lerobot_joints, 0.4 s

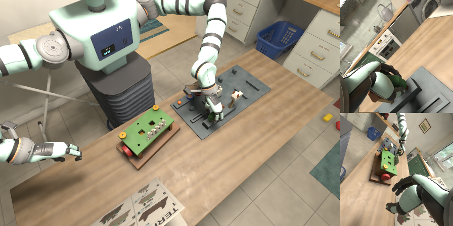R joints 54 110 -47 104 156 -70 -34, 429 -392 189, 0 0 -100, 53 85 0, 29, tips 12 18 104, 20 60 105, 5 60 105. L joints 102 49 -99 93 79 -61 93, 602 99 75, 0 0 -100, -100 9 0, 21, tips 13 -25 103, 22 -57 105, 3 -58 104. Torso joints 229. Base. Camera 767 -285 699, -40 37 -84, 69 73 -1
{"right_j1.pos": 54.5, "right_j2.pos": 109.7, "right_j3.pos": -47.4, "right_j4.pos": 104.4, "right_j5.pos": 156.5, "right_j6.pos": -70.0, "right_j7.pos": -34.2, "right_grip.pos": 36, "right_thumb_x.pos": 12.2, "right_thumb_y.pos": 18.2, "right_thumb_z.pos": 104.3, "right_index_x.pos": 20.3, "right_index_y.pos": 60.3, "right_index_z.pos": 105.5, "right_middle_x.pos": 5.0, "right_middle_y.pos": 60.0, "right_middle_z.pos": 105.3, "left_j1.pos": 102.2, "left_j2.pos": 48.7, "left_j3.pos": -98.9, "left_j4.pos": 93.3, "left_j5.pos": 78.7, "left_j6.pos": -61.3, "left_j7.pos": 93.2, "left_grip.pos": 26, "left_thumb_x.pos": 12.6, "left_thumb_y.pos": -24.5, "left_thumb_z.pos": 103.3, "left_index_x.pos": 21.6, "left_index_y.pos": -57.5, "left_index_z.pos": 104.8, "left_middle_x.pos": 2.8, "left_middle_y.pos": -58.0, "left_middle_z.pos": 104.4, "t1.pos": 229.2, "forward.pos": 0.0, "left.pos": 0.0, "turn_left.pos": 0.0}

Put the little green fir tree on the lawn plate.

{"right_j1.pos": 54.4, "right_j2.pos": 109.8, "right_j3.pos": -47.4, "right_j4.pos": 104.4, "right_j5.pos": 156.6, "right_j6.pos": -70.0, "right_j7.pos": -34.3, "right_grip.pos": 36, "right_thumb_x.pos": 12.2, "right_thumb_y.pos": 18.0, "right_thumb_z.pos": 104.3, "right_index_x.pos": 20.3, "right_index_y.pos": 60.3, "right_index_z.pos": 105.4, "right_middle_x.pos": 5.0, "right_middle_y.pos": 60.0, "right_middle_z.pos": 105.3, "left_j1.pos": 107.6, "left_j2.pos": 48.4, "left_j3.pos": -96.7, "left_j4.pos": 94.7, "left_j5.pos": 86.1, "left_j6.pos": -65.5, "left_j7.pos": 91.4, "left_grip.pos": 8, "left_thumb_x.pos": 14.8, "left_thumb_y.pos": -47.1, "left_thumb_z.pos": 95.5, "left_index_x.pos": 18.0, "left_index_y.pos": -45.6, "left_index_z.pos": 102.0, "left_middle_x.pos": 5.0, "left_middle_y.pos": -46.1, "left_middle_z.pos": 100.8, "t1.pos": 229.2, "forward.pos": 0.1, "left.pos": 0.0, "turn_left.pos": 0.0}
